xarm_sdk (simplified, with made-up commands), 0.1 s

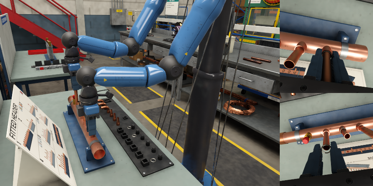R 584 -116 197, 0 0 -100, -10 99 0, 20. L 559 158 107, 0 0 -100, -9 100 0, 20. Base. Camera 647 860 555, -36 -85 -38, -93 38 2
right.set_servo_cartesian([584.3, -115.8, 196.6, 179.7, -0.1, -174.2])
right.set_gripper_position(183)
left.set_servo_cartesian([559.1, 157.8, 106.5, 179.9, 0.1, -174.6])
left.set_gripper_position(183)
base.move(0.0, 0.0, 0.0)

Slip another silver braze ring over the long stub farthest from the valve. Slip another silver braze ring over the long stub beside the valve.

right.set_servo_cartesian([584.5, -115.8, 189.9, 179.7, -0.1, -174.2])
right.set_gripper_position(0)
left.set_servo_cartesian([559.1, 157.7, 106.8, 179.9, 0.1, -174.6])
left.set_gripper_position(0)
base.move(-0.2, 0.0, 0.0)
